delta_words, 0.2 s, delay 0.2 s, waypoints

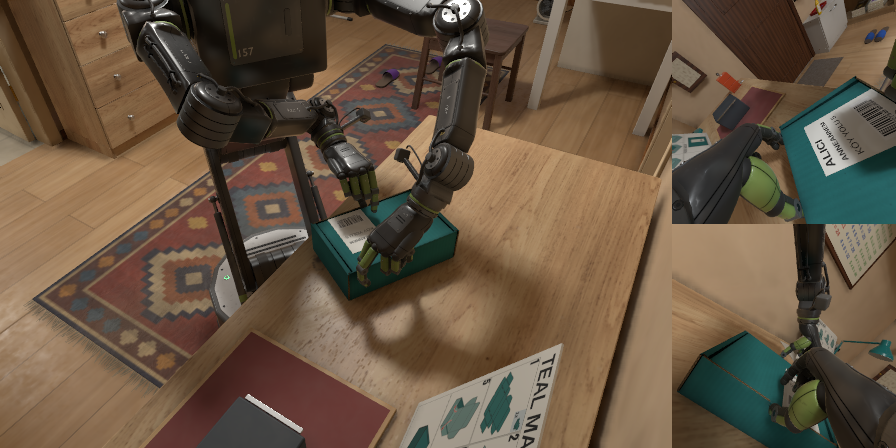R 49 665 805, 24 88 -41, 43 -47 -77, 18, tips 16 23 124, 15 69 126, 7 43 74, -10 40 66, -22 39 59. L 76 683 644, -1 100 0, 85 0 52, 85, tips 14 3 124, 23 -97 126, 6 -97 125, -10 -40 66, -21 -39 60. Base. Camera 752, -2 67 75, 100 3 0

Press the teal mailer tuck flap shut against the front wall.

R right 1 down 1 near 4 tipaway 0 close 2t499503500i500501500m500501499r500500500l500499501 L down 1 tipaway 0 open 1t500501500i501500500m499499500r500500500l499500500 B500500500
